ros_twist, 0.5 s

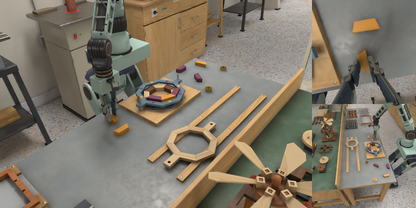R 336 -307 35, -1 0 -100, 6 -100 0, 23. Base. Camera 1081 -785 662, -59 58 -56, 73 68 -5

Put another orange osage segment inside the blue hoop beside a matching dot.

twist: {linear: {x: 0.007, y: 0.041, z: 0.078}, angular: {x: 0.00, y: 0.00, z: -0.07}}
gripper: {position: 0.012}
cmd_vel: {linear: {x: 0.000, y: 0.000}, angular: {z: 0.000}}
